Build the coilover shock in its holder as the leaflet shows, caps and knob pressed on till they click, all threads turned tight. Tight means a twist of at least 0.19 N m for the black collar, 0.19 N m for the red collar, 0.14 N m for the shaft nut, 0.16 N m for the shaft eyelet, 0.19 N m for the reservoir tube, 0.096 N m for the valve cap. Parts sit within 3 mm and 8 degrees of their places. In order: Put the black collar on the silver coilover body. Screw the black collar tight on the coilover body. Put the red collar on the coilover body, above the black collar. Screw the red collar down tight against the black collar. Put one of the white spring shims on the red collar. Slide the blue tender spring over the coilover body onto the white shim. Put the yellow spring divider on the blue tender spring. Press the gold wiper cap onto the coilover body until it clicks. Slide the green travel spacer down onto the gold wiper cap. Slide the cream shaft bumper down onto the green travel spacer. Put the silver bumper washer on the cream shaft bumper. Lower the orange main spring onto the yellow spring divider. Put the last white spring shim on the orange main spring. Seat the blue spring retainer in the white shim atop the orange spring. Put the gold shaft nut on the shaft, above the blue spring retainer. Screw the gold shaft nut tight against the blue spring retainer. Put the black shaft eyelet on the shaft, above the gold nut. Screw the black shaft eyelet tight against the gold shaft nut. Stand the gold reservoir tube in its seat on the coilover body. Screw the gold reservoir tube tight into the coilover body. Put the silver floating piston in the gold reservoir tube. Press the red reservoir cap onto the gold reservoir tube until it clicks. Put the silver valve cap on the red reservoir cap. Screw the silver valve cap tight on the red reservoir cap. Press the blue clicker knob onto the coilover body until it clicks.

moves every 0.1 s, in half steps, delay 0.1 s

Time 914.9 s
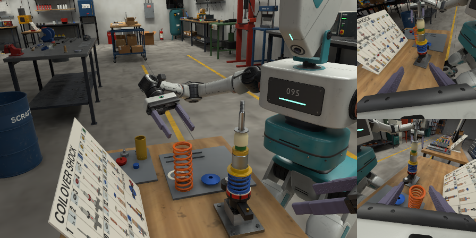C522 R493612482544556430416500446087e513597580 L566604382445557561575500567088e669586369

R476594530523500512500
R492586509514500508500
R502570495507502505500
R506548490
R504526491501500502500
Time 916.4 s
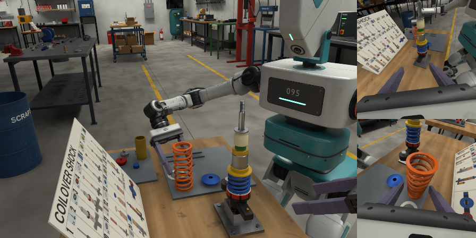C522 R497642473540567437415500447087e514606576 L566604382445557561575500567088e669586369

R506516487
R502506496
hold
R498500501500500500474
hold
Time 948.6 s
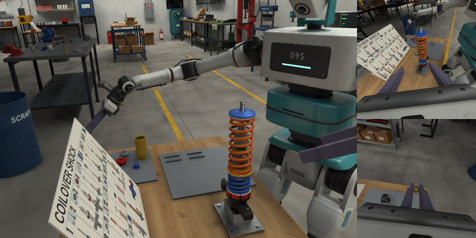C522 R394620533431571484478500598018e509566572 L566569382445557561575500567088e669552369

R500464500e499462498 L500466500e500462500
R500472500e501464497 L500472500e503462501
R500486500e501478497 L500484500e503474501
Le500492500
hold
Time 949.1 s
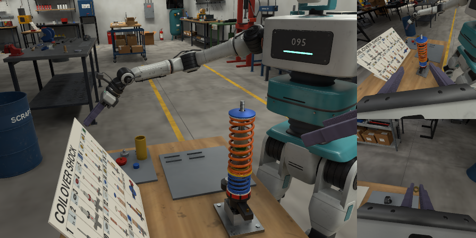C522 R394614533431571484478500598018e509559571 L566564382445557561575500567088e669545369

hold
R500496500
hold
R507494492502494499500
R522486474502480499500
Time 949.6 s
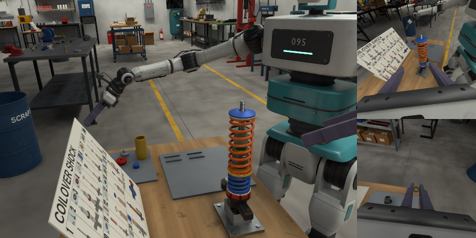C522 R394613532431571483476500597018e509559572 L566563382445557561575500567088e669545369

R542476453502466499500
R561466433501452497500
R573458417501440497500
R581454408501434497500
R587452407501432497500
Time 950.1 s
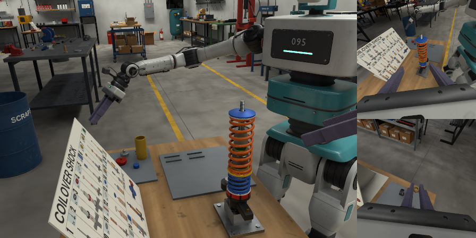C522 R408605516444572460440499580018e512555580 L566563382445557561575500567088e669545369

R591448409499434498500
R596448413499436498500
R601450419499438498500
R605452422497442499500
R606452428497444499500
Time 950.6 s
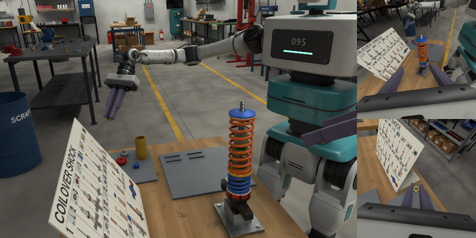C522 R437591491480572434404499528018e511553579 L566563382445557561575500567088e669545369

R610452435497446499500
R615450439495450498500
R616452441495454498500
R614452442496456498500
R613450440498460497500
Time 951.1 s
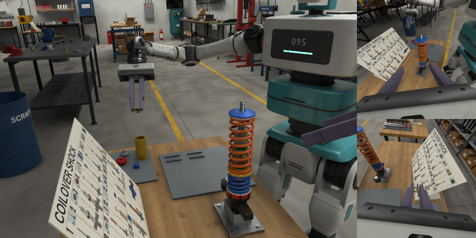C522 R468578474511570430401500483018e509553574 L566563382445557561575500567088e669545369

R612450441499466498500
R612450441497470499500
R609450441499474498500
R608452439500478500500
R608452439500482500500
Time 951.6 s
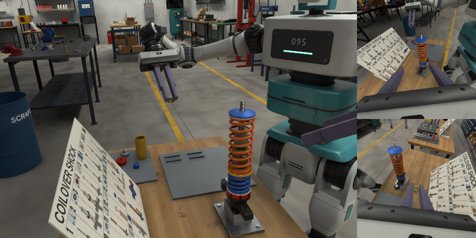C522 R499564458530570435409500458018e504552562 L566563382445557561575500567088e669545369

R608452439502484499500 L500500500
R606454440502486499500
R602464440500488500500
R592482443500492500500
R575498450
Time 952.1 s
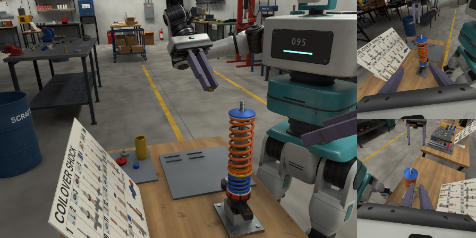C522 R527554441537571441415500447018e499549543 L566563382445557561575500567088e669545369

R553506463
R533508477
R515504489
hold
hold
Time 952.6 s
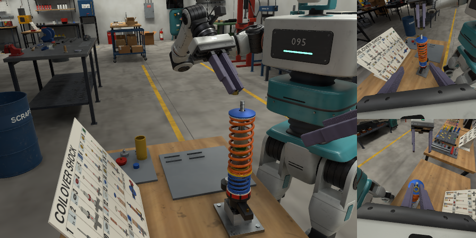C522 R535555435538571440415500447018e499550537 L566563382445557561575500567088e669545369

hold
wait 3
R508502486
R517502470
R520502466
R515502473
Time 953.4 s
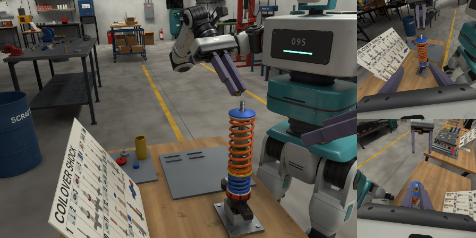C522 R538556430538571441415501447018e500549532 L566564382445557561574500567088e669545369

R507500484498500501500
R502502495
R500510500
R501518502
R500514500
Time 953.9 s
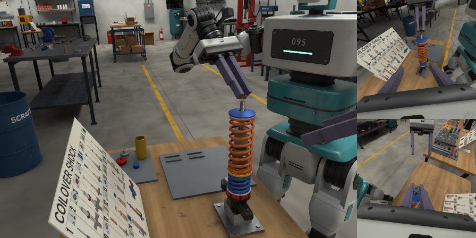C522 R539558429537571440415500447018e500550531 L566563382445557561575500567088e669545369

R500506500
hold
hold
R500512500
R500522500
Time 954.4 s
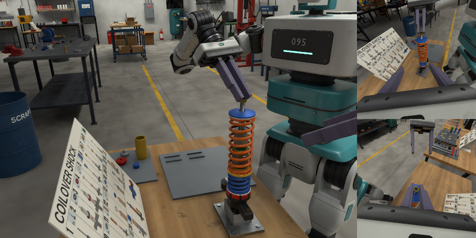C522 R539561428537571440415500447018e500551531 L566563382445557561575500567088e669545369

R500522500
R500516500
R500510500
hold
hold
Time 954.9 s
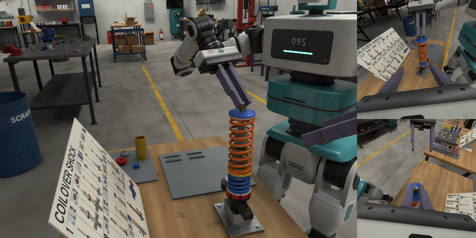C522 R539563428537570440415500447018e501554532 L566563382445557561575500567088e669545369

hold
R498502501502518499500
R497502499502538499500
R497502499501546502500
R496502500501546502500
R496502500502546499500
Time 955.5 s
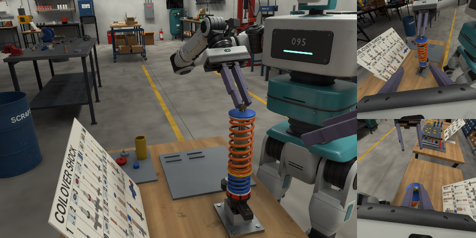C522 R538563428516571431403500476018e500552534 L566563382445557561575500567088e669545369

R496502500502544499500
R496502500500544500500
R497502502500542500500
R498502501502526499500
R498502501502510499518
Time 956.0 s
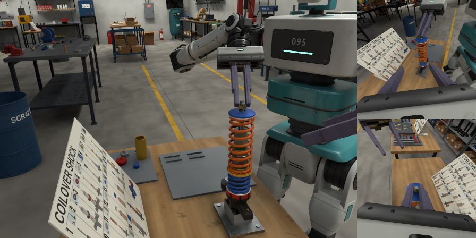C522 R538563428491571430401500513018e500549527 L566563382445557561575500567088e669545369

R498502501
hold
hold
hold
hold
R501500497516484500500
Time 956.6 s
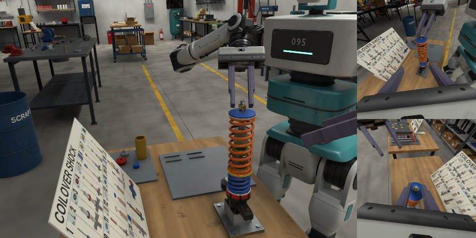C522 R537564428490571430401500514036e500549526 L566563382445557561575500567088e669545369

R502498496532466500500
R505496497539456501500
R508496498540450502500
R506496499535444505500
R507498501531438510500
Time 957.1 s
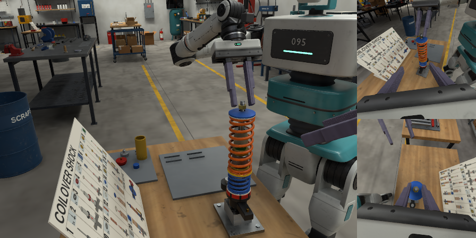C522 R539563428510589456403500477036e502538515 L566563382445557561574500567088e669545369

R505502504526432513500
R503502505519426512500e518460460 Le500498500
R502502508514420513500e515448471
R502502508509416511500e515442478
R501502506506414510500e518444478
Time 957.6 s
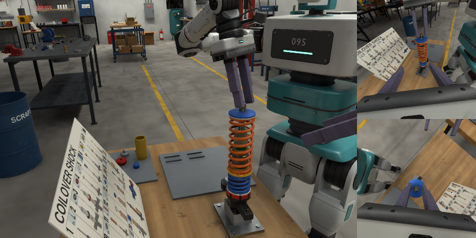C522 R540563429520597486440500420036e507525504 L566563382445557561575500567088e669545369

R498502505503412510500e519456477
R496502505501410511500e520462479
R496502505499410510500e520460482
R498502504497410511500e519464485
R497502502497410511500e518470487
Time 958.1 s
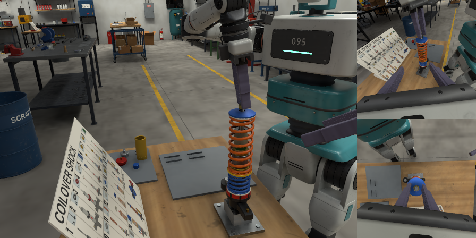C522 R539564431513599504529500404036e512514498 L566563382445557561575500567088e670545369

R496502500494410510500e512476493
R496502500493410508500
R496502500492410507500
R497502499491414505500
R498500497491424505500
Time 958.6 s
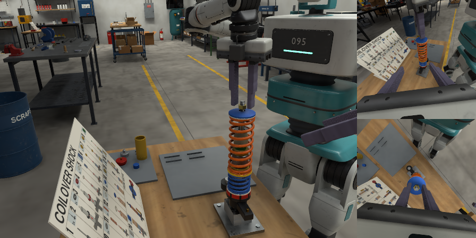C522 R538564431502600504587500452036e513512498 L566563382445557561575500567088e670545369

R499502498492440502500
R500502500496466500500
hold
hold
hold
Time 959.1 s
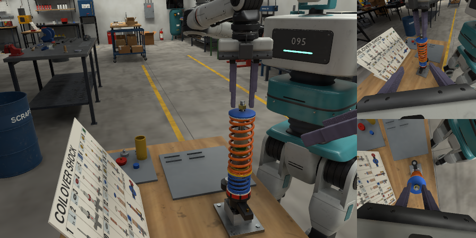C522 R538565430500600500599500486036e512513499 L566563382445557561575500567088e670545369

hold
R501502497500498500500
R500504496500496500464
hold
hold
hold
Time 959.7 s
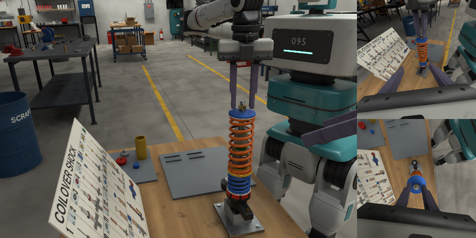C522 R538565430500600500599500488033e512514498 L566563382445557561575500567088e670545369

hold
hold
hold
hold
R500502500500546500500
R500504500500592500500e504484502
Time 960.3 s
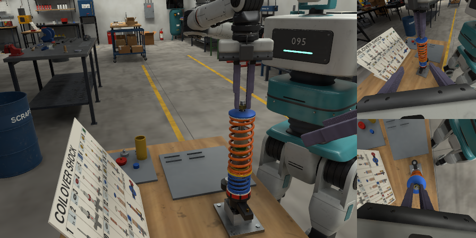C522 R538565430500600500597500474018e512513498 L566563382445557561575500567088e670545369

R500504500500606500500
R500504500500608500500
R500504500500608500500
R500504500500608500500
R502504499500608500500
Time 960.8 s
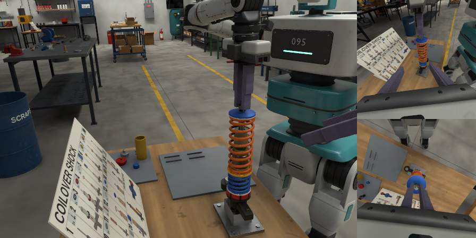C522 R538565430500600500518500402018e513509500 L566563382445557561575500567088e669545369

R502504499500608500500
R501504497500610500500e506480503
R501504497500610500500
R501504497500608500500
R501504497500608500500
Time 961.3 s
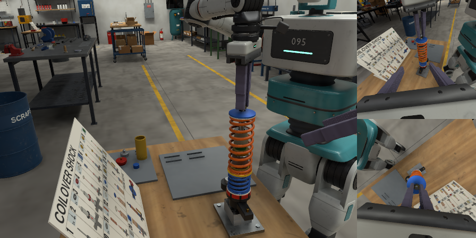C522 R538565430500600500432500427018e515504500 L566563382445557561575500567088e669545369

R501504497500608500500
R499504498498608501500
R499504498498608501500e508476507
R499504498500608500500
R501504497500610500500
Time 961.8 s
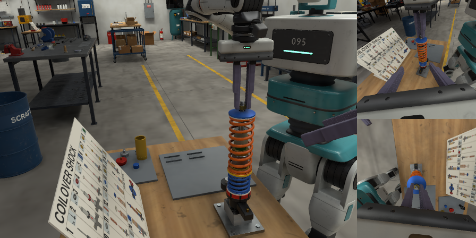C522 R538565430500600500402500521018e517499501 L566563382445557561575500567088e669545369

R499504498500610500500
R499504498500608500500
R499504498499608503500
R501504497501608502500e522470502
R499504498500608500500
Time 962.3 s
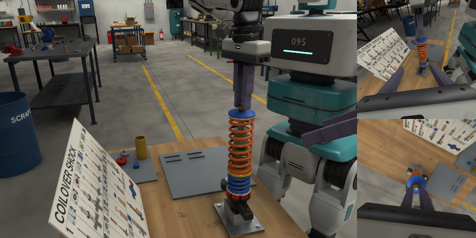C522 R538565430500600500468500595018e521492502 L566563382445557561575500567088e669545369

R499504498500608500500
R499502498500608500500
R499502498500608500500
R500502500501600502512
R500502500501562502500
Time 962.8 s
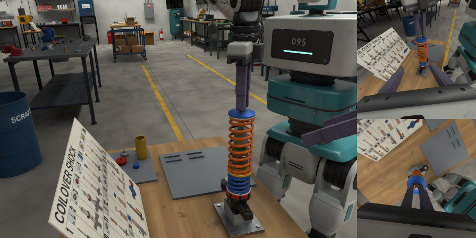C522 R538565430500600500567500574018e527486502 L566563382445557561575500567088e669545369

R499502498500522500500
R497502499
hold
hold
hold
hold
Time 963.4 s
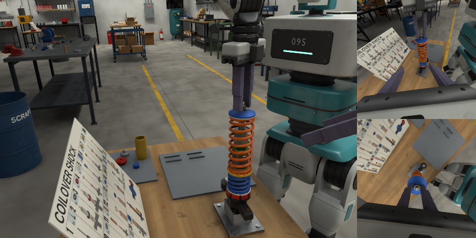C522 R538566430500600500570500571030e527485502 L566563382445557561575500567088e669545369

R500500500500452500500
R500500500500404500500
R500500500500388500500
R500500500500386500500
R502500499500384500500e481524499
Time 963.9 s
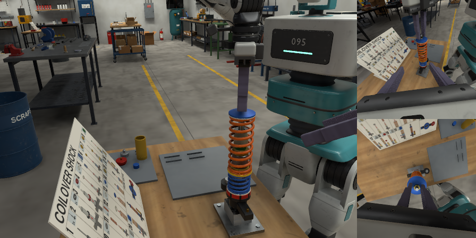C522 R538566430500600500499500600030e522491502 L566563382445557561575500567088e669545369

R500500500500386500500
R500500500500386500500
R500502500500386500500
R500502500500386500500
R500500500500386500500e489520497
